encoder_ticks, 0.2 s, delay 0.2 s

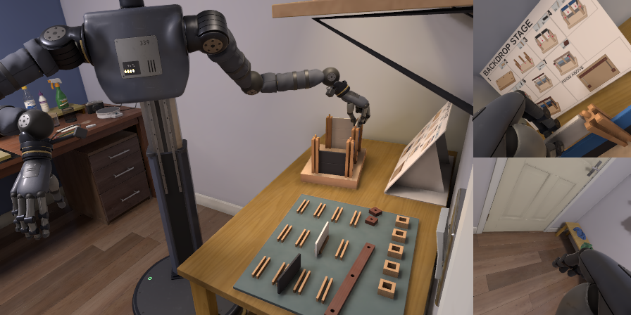R joints 55 58 -79 123 30 -71 73, 483 -208 253, 0 0 -100, 100 0 0, 96, tips 15 -12 123, 21 106 124, 4 106 125, -13 107 122, -28 104 102. L joints -44 23 84 77 56 -53 -27, -34 783 187, -8 12 -99, -54 -84 -6, 2, tips 15 -37 125, 24 -53 126, 6 -54 126, -10 -41 59, -21 -41 53. Torso joints 852. Base. Camera 1176 178 664, -90 7 -42, 12 99 -9
2679,2704,1151,3447,2385,1245,2874,96,15,-12,123,21,106,124,4,106,125,-13,107,122,-28,104,102,1552,2310,2998,2920,2680,1450,1742,2,15,-37,125,24,-53,126,6,-54,126,-10,-41,59,-21,-41,53,852,0,0,2048

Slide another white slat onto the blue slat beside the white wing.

2679,2704,1151,3447,2385,1245,2874,96,15,-12,123,21,106,124,4,106,125,-13,107,122,-28,104,102,1566,2308,2987,2898,2676,1472,1730,0,16,-44,123,23,-49,125,6,-50,124,-10,-41,59,-21,-41,53,852,0,0,2048
